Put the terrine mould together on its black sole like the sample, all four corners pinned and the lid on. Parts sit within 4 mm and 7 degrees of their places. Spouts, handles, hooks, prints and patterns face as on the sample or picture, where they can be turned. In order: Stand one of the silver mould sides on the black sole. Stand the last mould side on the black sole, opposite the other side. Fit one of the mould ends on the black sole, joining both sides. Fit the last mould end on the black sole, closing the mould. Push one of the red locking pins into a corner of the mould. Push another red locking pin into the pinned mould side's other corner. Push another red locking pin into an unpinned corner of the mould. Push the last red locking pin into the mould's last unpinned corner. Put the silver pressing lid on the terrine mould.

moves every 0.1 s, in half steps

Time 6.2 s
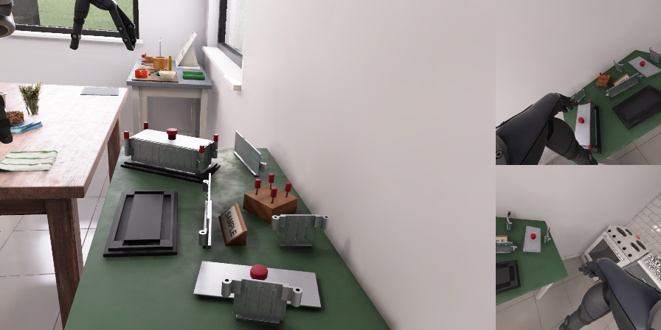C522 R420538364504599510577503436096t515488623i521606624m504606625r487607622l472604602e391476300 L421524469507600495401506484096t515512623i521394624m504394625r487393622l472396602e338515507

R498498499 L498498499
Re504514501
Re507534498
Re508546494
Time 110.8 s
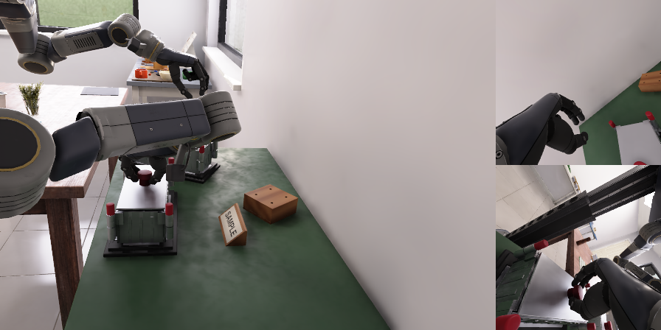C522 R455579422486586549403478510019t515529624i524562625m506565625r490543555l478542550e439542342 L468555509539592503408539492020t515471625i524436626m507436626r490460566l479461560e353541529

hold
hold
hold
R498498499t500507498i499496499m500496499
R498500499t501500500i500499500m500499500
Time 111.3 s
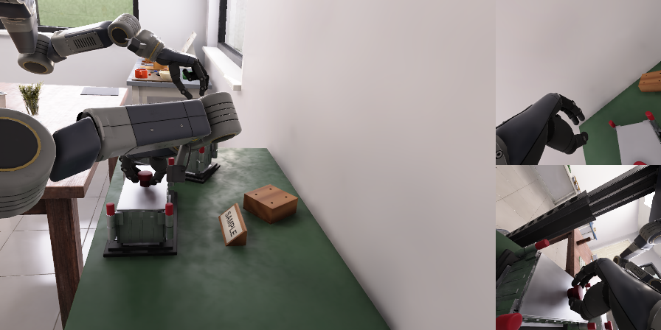C522 R456580422486586549403478510020t515529624i524562625m506565625r490543555l478542550e439542342 L468555509539592503408539492020t515471625i524436626m507436626r490460566l479461560e353541529

Rt500499500i500502500m500502500
R497496497t500498500i500503500m500503500
R499490497t500497500i500504500m500504500
R498484499t500501500i500499500m500500499
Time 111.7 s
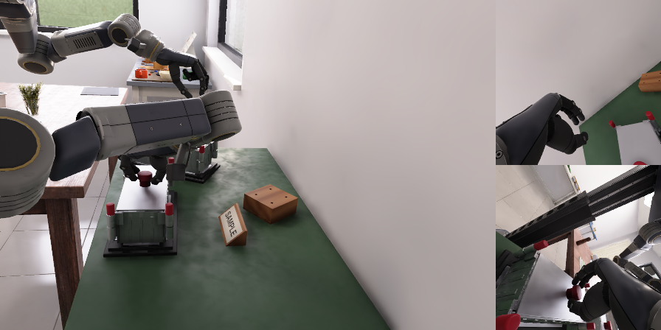C522 R456578421486586549403478510027t516525624i524566626m506568625r490543555l478542550e439541342 L468555509539592503408539492020t515471625i524436626m507436626r490460566l479461560e353541529

R496468499t499494500i500508500m500505500r500498502l501498502e509488492
R492450497t499496500i500506500m500503500r500498504l501498503e510484489
R485430495t499493500i500508500m500506501l501498506e507482485
R473418493t500497500m500503500r500499506e504484482
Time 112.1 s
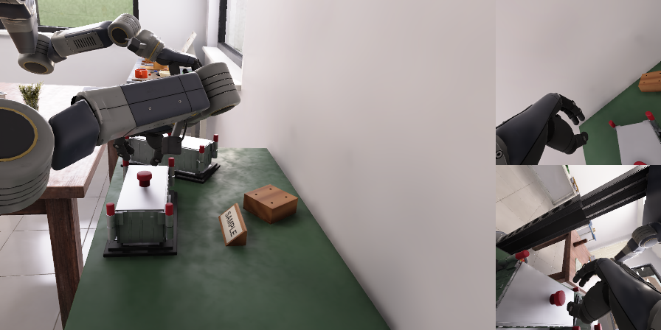C522 R454569421486586549403478510036t515521624i524572626m506572625r490541559l478540554e441538339 L468555509539592503408539492020t515471625i524436626m507436626r490460566l479461560e353541529

R455418489502500501500t500499500e497488478
R441424487l500500502
R437440485i499501500r500500502l500500502
R439460486r500500502
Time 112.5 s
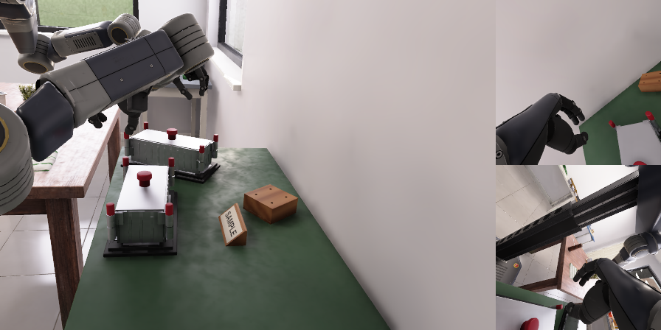C522 R441552418486586549403478510039t515519624i524574626m506574625r490540564l478540558e438537334 L468555509539592503408539492020t515471625i524436626m507436626r490460566l479461560e353541529

R453478490r500500502
R468490494r500500502l501500501e491502491
R484496497
hold
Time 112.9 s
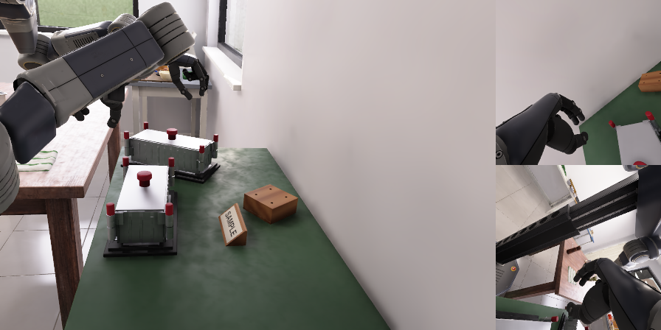C522 R436549417486586549403478510039t515520624i523574626m506574625r490540566l479540559e436538332 L468555509539592503408539492020t515471625i524436626m507436626r490460566l479461560e353541529

hold
hold
hold
hold
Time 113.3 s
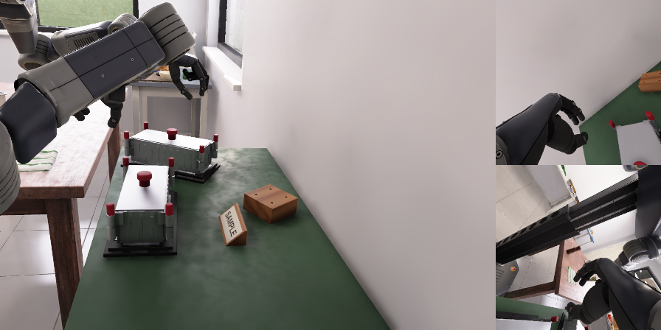C522 R436549417485586550403478510039t515520624i523574626m506574625r490540566l479540559e436538332 L468555509539592503408539492020t515471625i524436626m507436626r490460566l479461560e353541529

hold
hold
hold
hold
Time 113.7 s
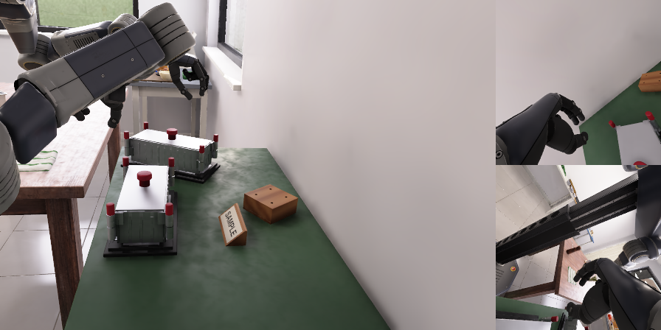C522 R436549417485586550403478510039t515520624i523574626m506574625r490540566l479540559e436538332 L468555509539592503408539492020t515471625i524436626m507436626r490460566l479461560e353541529

done
